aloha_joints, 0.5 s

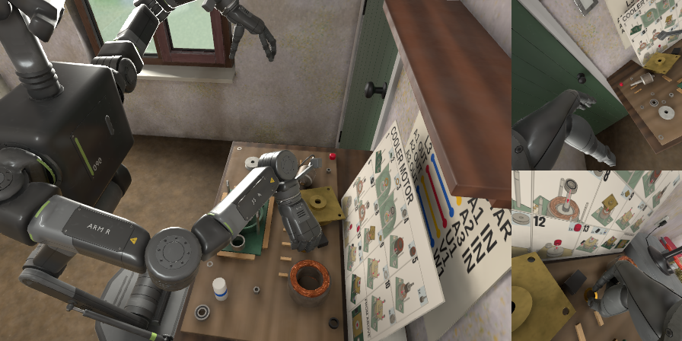R joints 75 9 -79 72 36 -105 105, 576 -65 30, 0 -1 -100, 65 -76 0, 4, tips 15 33 125, 15 60 126, 7 44 67, -9 41 59, -21 40 54. L joints 7 102 25 118 96 -79 33, 380 383 303, 0 0 -100, -100 0 0, 96, tips 15 12 123, 21 -106 124, 4 -106 125, -13 -107 122, -28 -104 102. Torso joints 291. Base. Camera 546 -530 744, -13 70 -70, 99 15 -3
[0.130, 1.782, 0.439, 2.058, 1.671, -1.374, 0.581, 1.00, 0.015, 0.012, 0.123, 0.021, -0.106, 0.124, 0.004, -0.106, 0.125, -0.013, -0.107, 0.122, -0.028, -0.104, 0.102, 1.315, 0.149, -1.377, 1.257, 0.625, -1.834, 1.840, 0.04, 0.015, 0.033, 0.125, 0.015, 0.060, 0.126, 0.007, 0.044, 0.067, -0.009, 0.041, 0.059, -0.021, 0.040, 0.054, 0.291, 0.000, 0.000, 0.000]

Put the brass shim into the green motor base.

[0.129, 1.782, 0.438, 2.058, 1.671, -1.374, 0.580, 1.00, 0.015, 0.012, 0.123, 0.021, -0.106, 0.124, 0.004, -0.106, 0.125, -0.013, -0.107, 0.122, -0.028, -0.104, 0.102, 1.337, 0.149, -1.358, 1.269, 0.636, -1.862, 1.827, 0.00, 0.016, 0.041, 0.123, 0.016, 0.053, 0.124, 0.007, 0.044, 0.067, -0.010, 0.042, 0.060, -0.021, 0.040, 0.054, 0.291, 0.000, 0.000, 0.000]
